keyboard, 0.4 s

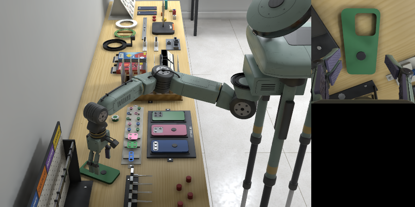R -226 1066 1170, 0 100 0, 44 0 90, 87. Base. Camera 1120, 0 55 83, 100 1 0

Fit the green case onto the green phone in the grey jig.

> d7 f30 s7
